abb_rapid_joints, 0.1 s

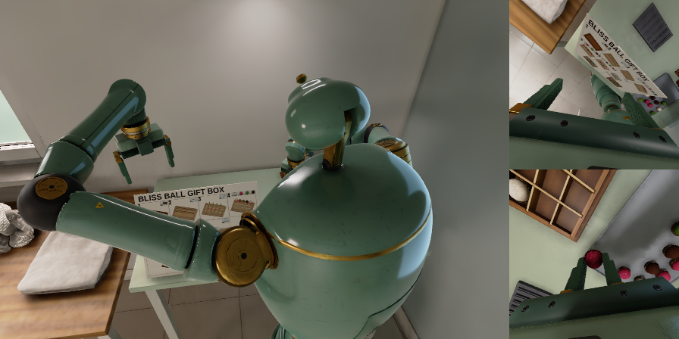R joints 65 54 -80 109 -141 100 96, 415 -265 96, 0 -1 -100, -95 -31 1, 30. L joints 137 51 -112 101 160 -121 88, 425 277 433, 0 0 -100, 0 -100 0, 110. Torso joints 415. Base. Camera -248 383 891, 66 -44 -61, -58 -81 -3
T_ROB_R: MoveAbsJ [65.4,54.2,-80.3,108.8,-141.2,100.2,95.6], vmax, fine, tool0;
T_ROB_R: g_MoveTo 29.8;
T_ROB_L: MoveAbsJ [137.3,50.7,-111.9,100.6,159.6,-120.8,88.0], vmax, fine, tool0;
T_ROB_L: g_MoveTo 110.0;
Set_torso [414.9];
Set_base [0.0,0.0,0.0];

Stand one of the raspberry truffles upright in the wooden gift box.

T_ROB_R: MoveAbsJ [67.1,54.9,-79.4,99.8,-137.7,98.6,86.7], vmax, fine, tool0;
T_ROB_R: g_MoveTo 28.1;
Set_base [-0.1,-0.1,0.0];
